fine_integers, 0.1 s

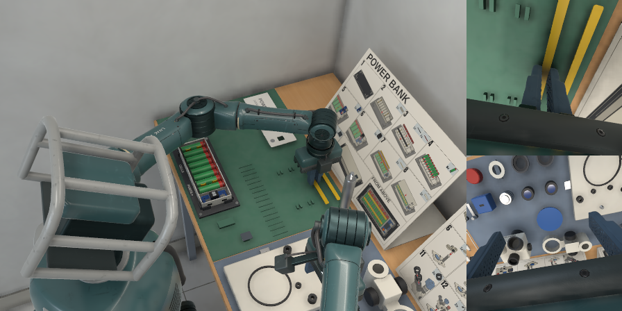R 376 -178 270, 0 0 -100, 0 100 0, 110. L 587 230 17, 0 1 -100, 100 -1 0, 9. Base. Camera 85 -511 1125, 23 61 -76, 93 -36 -1
37638,-17837,27018,1,31415,-4,11000,58679,23003,1700,-22270,-22118,-100,873,0,0,0

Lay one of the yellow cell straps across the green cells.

37639,-17836,27019,1,31415,-2,11000,58679,23002,2250,-22263,-22122,-103,0,-11,5,0
